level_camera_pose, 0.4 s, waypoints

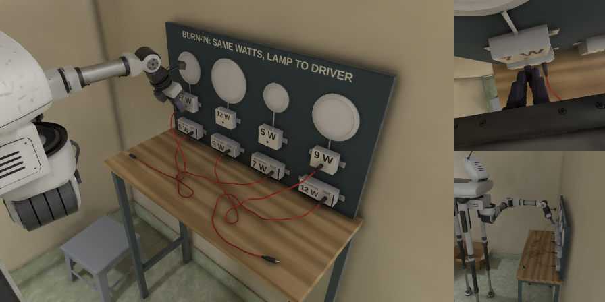R -166 523 1068, 32 88 35, 74 0 -67, 10. Base. Camera 680, 0 55 83, 100 0 0
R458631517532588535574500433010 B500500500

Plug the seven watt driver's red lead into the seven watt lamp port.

R461631520532588536574500433000
